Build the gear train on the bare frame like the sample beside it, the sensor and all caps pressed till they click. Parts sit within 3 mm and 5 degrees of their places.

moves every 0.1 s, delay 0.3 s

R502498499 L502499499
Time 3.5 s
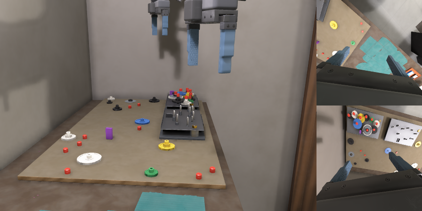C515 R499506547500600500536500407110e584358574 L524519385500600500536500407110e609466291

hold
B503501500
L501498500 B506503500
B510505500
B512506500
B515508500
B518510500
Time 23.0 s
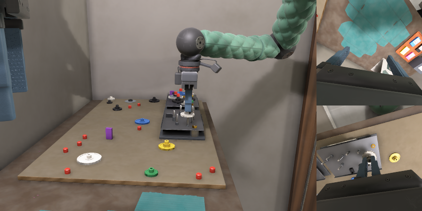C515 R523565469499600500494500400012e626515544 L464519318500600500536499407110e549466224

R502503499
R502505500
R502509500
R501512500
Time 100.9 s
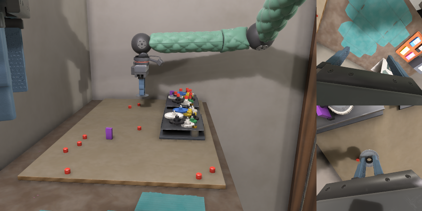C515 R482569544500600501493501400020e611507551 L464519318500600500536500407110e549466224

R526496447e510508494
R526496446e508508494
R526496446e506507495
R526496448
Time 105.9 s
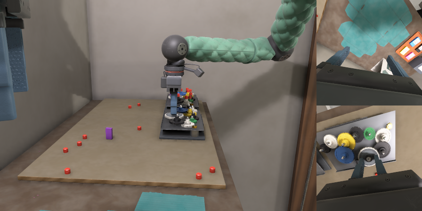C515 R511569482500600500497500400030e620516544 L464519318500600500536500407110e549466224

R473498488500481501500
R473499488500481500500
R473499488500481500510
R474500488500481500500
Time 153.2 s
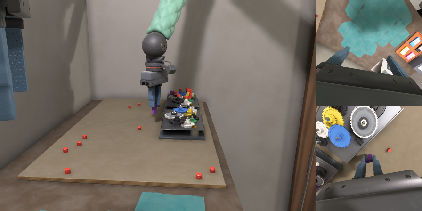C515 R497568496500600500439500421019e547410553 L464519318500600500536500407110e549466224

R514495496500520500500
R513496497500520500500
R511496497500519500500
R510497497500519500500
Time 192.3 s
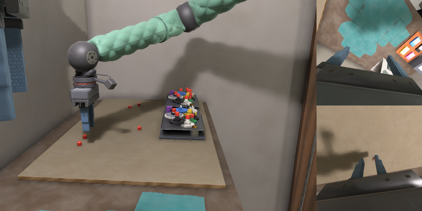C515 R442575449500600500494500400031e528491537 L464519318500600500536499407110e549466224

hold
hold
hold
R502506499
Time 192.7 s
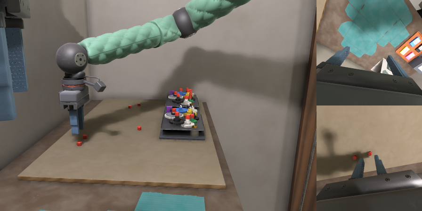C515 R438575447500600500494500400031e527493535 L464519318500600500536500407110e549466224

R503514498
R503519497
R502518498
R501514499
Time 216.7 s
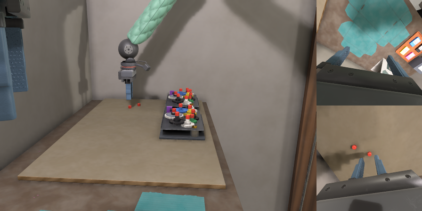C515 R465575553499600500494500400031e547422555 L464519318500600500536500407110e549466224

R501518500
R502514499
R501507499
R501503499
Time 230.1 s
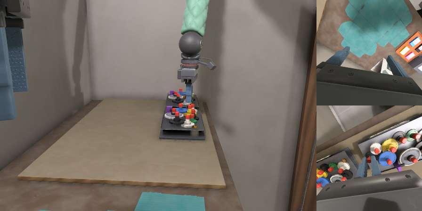C515 R528568512500600500477500403013e555396551 L464519318500600500536500407110e549466224

R502503500
R502503500
R502502500
R502501500
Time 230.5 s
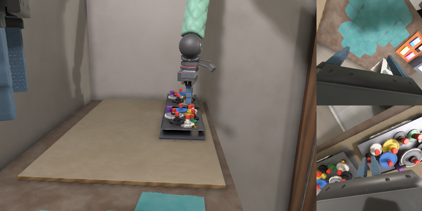C515 R528570512500600500477500403013e555398552 L464519318500600500536500407110e549466224

hold
hold
R502501500500501500510
R502501500500501500508
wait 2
R502493499
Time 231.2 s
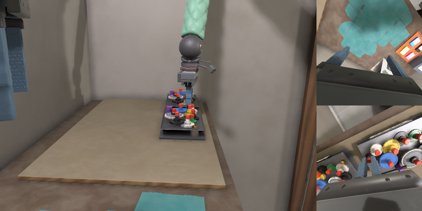C515 R528571512500600500476500403019e555399552 L464519318500600500536500407110e549466224

R502483499
R502481499
hold
hold
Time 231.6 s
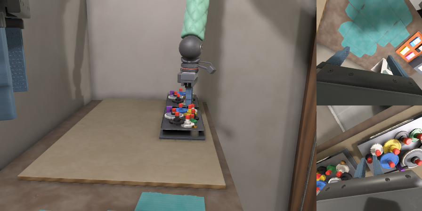C515 R528570512500600500476500403021e555397552 L464519318500600500536499407110e549466224

R501499500
R501499500500499500479
hold
hold
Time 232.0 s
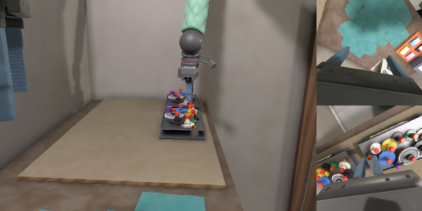C515 R528566512500600500476500403021e556394551 L464519318500600500536500407110e549466224

hold
R502500499
R501503499
R501507499
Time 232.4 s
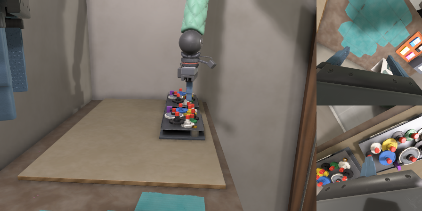C515 R528566512500600500477500403000e556394550 L464519318500600500536499407110e549466224

R501510500
R502511500
R502513499
R502515499
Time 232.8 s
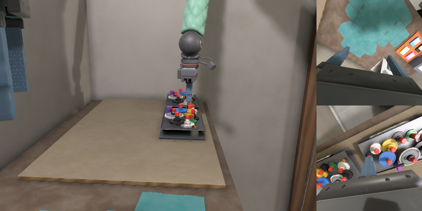C515 R528568512500600500477500403000e555397551 L464519318500600500536500407110e549466224

hold
hold
R502503500
R502492498
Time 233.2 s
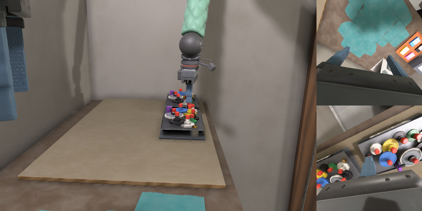C515 R528569512499600500477500403000e555397552 L464519318500600500536500407110e549466225

R504489492
R508489484
R510495481
R510499482
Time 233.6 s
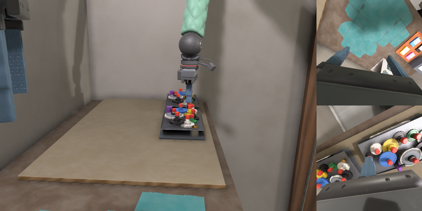C515 R528568512500600500477500403000e555395551 L463519319501600499536499407110e548466224

R505503488
R502506495
R501509500
R502511501
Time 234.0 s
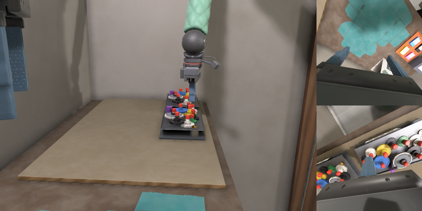C515 R531566505500600500477500403000e557398552 L464519318500600500536500407110e549466224

R502511500
R502514499
R502515499
hold
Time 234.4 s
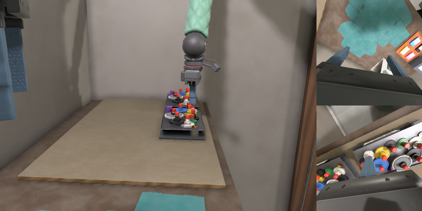C515 R531569504500600500476500403000e556400553 L464519318500600500536500407110e549466224

hold
hold
R502499499
R502486498
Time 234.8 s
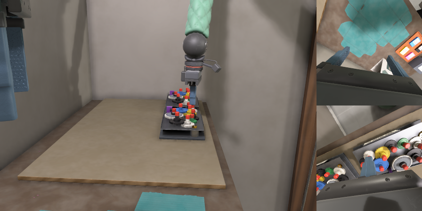C515 R531569504499600501476500403000e556400553 L464519318500600500536500407110e548466225

R499482490
R496486480
R494495474
R494500476
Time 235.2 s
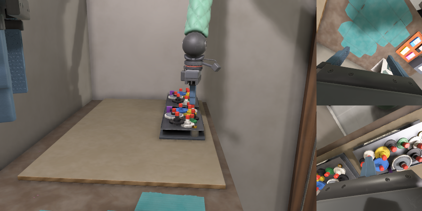C515 R530566504500600500476500403000e557396552 L463519319501600499536499407110e549466224

R496503485
R499506495
R501509499
R502511500
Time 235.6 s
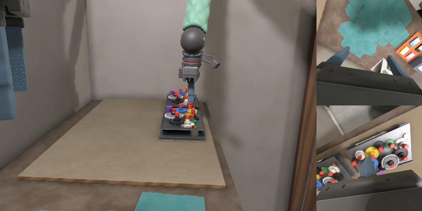C515 R528565495500600500477500403000e556402553 L464519318500600500536500407110e549466224

R502511500
R502514500
R502515500
hold
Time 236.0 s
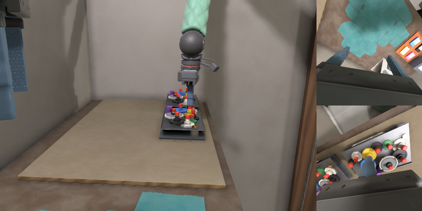C515 R527567494500600500477500403000e555404554 L464519318500600500536500407110e549466224

hold
hold
R502503500
R502492499
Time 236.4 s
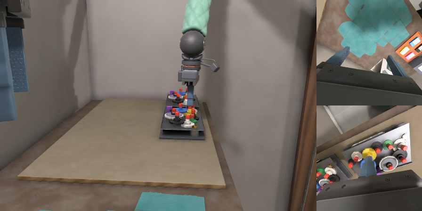C515 R527567494499600500477500403000e555404554 L464519318500600500536500407110e548466225

R504489492
R507490484
R509496479
R507500480
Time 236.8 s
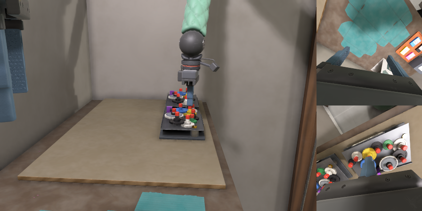C515 R527566494500600500476500403000e555402553 L463519319501600499536499407110e549466224

R504506488
R502512495
R502514500
R502513500
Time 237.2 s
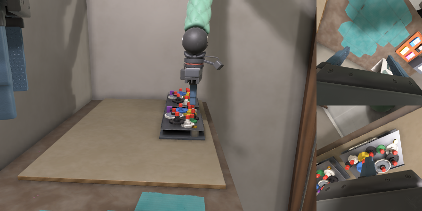C515 R529565487500600500477500403000e555407555 L464519318500600500536500407110e549466224

R502511500
R501514499
R501515499
hold
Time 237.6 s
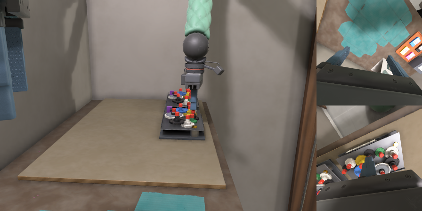C515 R530569487500600500476500403000e554411556 L464519318500600500536500407110e549466224

hold
hold
R501503499
R501492498
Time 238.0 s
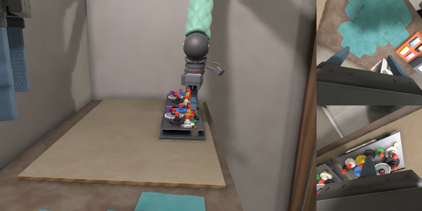C515 R530569487499600501476500403000e554411556 L464519318500600500536500407110e548466225

R500489491
R499490482
R498496477
R498500478
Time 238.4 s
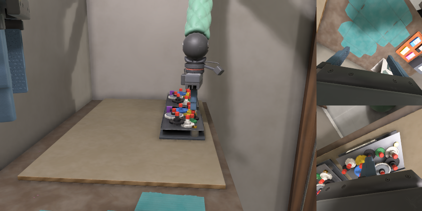C515 R529567486500600500477500403000e554409555 L463519319501600500536499407110e549466224

R499506487
R500512495
R500514499
R501513500
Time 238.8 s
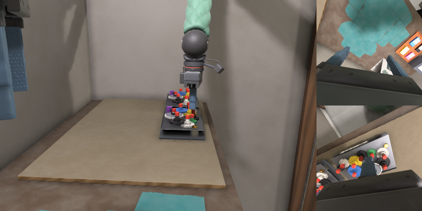C515 R528567478500600500477500403000e552416556 L464519318500600500536500407110e549466224

R502511500
R502514500
R502515500
hold
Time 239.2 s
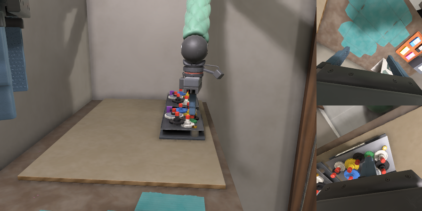C515 R528570477500600500476500403000e551420557 L464519318500600500536500407110e549466224

hold
hold
R502499500
R501486499
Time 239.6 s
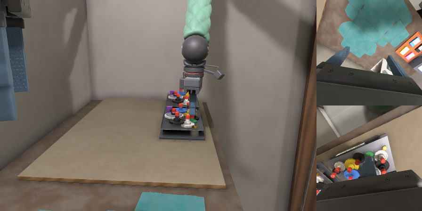C515 R528570477499600500477500403000e551420557 L464519318500600500536500407110e548466225

R497482491
R494486483
R492496479
R491500480
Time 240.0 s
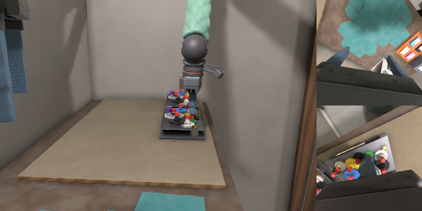C515 R527568477500600500477500403000e552417556 L463519319501600500536499407110e549466224

R494503488
R498506496
R501509500
R502511499
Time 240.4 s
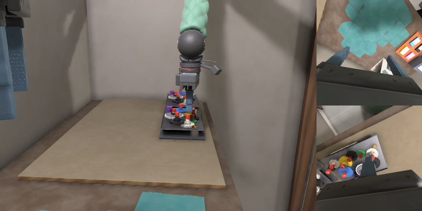C515 R524566469500600500477500403000e550425557 L464519318500600500536500407110e549466224

R502511499
R501514499
R501515499
hold
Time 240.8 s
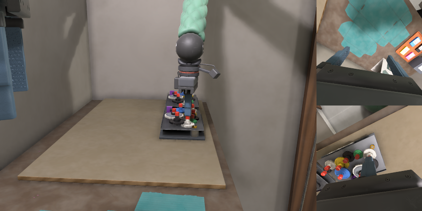C515 R523569469500600500477500403000e550427557 L464519318500600500536500407110e549466224

hold
hold
R502499499
R500485500
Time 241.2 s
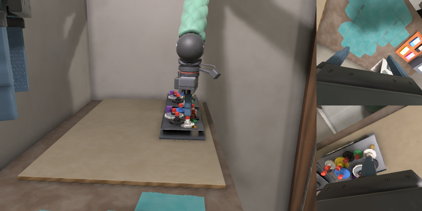C515 R523569469500600500477500403000e550427557 L464519318500600500536500407110e548466225

R493482502
R487487504
R483495506
R483500506
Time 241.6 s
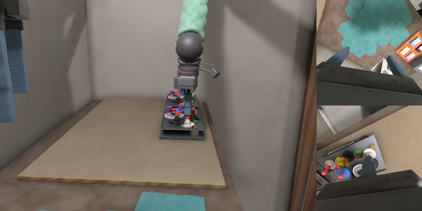C515 R522566470500600500477500403000e551423557 L463519318501600500536499407110e549466224

R489503504
R496506502
R501509500
R502511499
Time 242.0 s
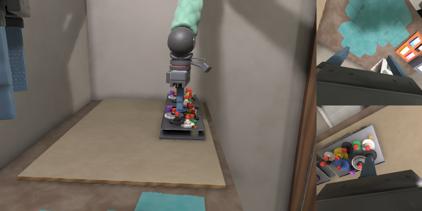C515 R515565472500600500477500403000e550423557 L464519318500600500536500407110e549466224

R502511499
R502514499
R502515499
hold
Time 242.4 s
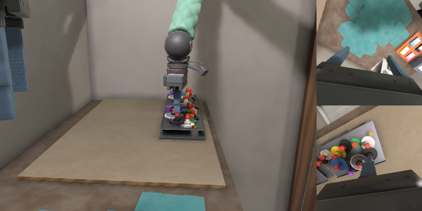C515 R514567472500600500477500403000e550425557 L464519318500600500536500407110e549466224

hold
hold
R502502499
R502492501
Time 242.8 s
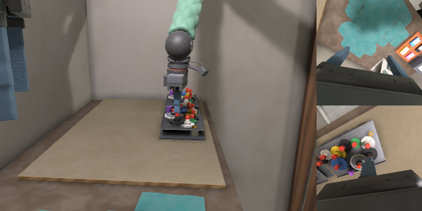C515 R514567472499600500477500403000e550425557 L464519318500600500536500407110e548466225

R500488509
R499489518
R499495524
R498500523
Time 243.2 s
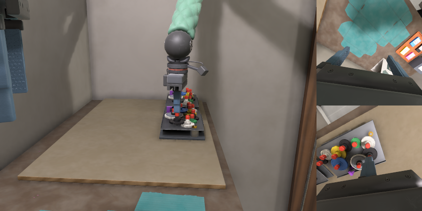C515 R514566473500600500476500403000e551422557 L463519318501600500536499407110e549466224

R498503515
R499506506
R500509501
R501511499
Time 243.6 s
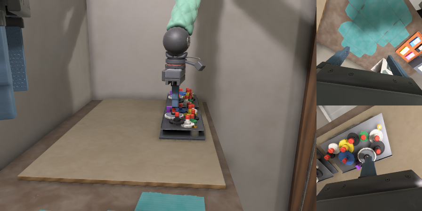C515 R513565482500600500477500403000e552415556 L464519318500600500536500407110e549466224

R502511499
R502514499
R502515499
hold
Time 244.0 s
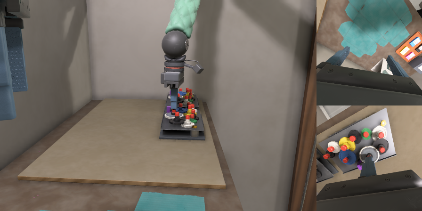C515 R512567483500600500476500403000e552417556 L464519318500600500536500407110e549466224

hold
hold
R502502499
R502492501
